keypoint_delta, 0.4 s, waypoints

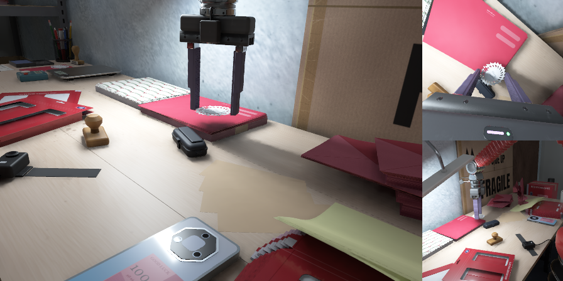R 11 177 622, -1 100 -1, 93 0 -36, 72. Camera 239, 1 38 93, 100 -3 0

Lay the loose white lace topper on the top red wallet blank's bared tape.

R547512567515500519486500483
